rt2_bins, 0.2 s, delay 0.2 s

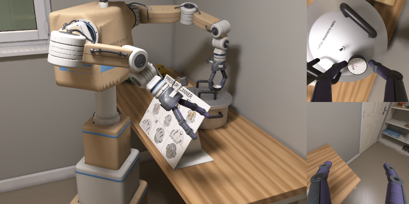R 508 -377 330, 82 -7 -57, -10 -99 -2, 126, tips 0 -75 146, 0 74 147. L 475 341 187, 0 0 -100, 58 81 0, 53, tips 0 35 146, 0 -34 146. Base. Camera 641 -1278 801, -28 87 -40, 95 31 1

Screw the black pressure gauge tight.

0 128 128 128 128 128 128 0 128 128 128 128 128 128 128 128 128 128 128 217 148 128 128 128 128 128 128 128 128 128
